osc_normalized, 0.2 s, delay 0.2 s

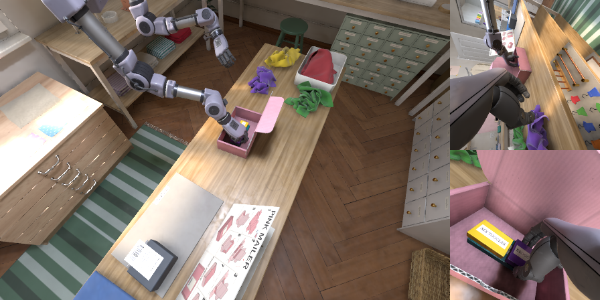R 572 -344 834, 0 0 -100, 92 -39 0, 45, tips 15 15 125, 23 75 125, 5 75 125, -12 43 56, -28 40 51. L 526 82 937, 62 -8 -78, 11 99 -2, 30, tips 15 -24 124, 23 -70 125, 5 -69 125, -13 -70 122, -33 -70 110. Base. Camera 543 -892 1669, -3 50 -87, 100 3 -2

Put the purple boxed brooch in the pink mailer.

[0.000, 0.000, 0.000, 0.000, 0.000, 0.000, -0.05, 0.000, -0.035, 0.000, 0.001, 0.025, 0.001, 0.000, 0.025, 0.001, 0.000, 0.000, 0.000, 0.000, 0.000, 0.000, 0.000, 0.000, 0.000, 0.000, 0.000, 0.000, 0.36, 0.000, 0.000, 0.000, 0.000, 0.000, 0.000, 0.000, 0.000, 0.000, 0.000, 0.000, 0.000, 0.000, 0.000, 0.000, 0.000, 0.000, 0.000]
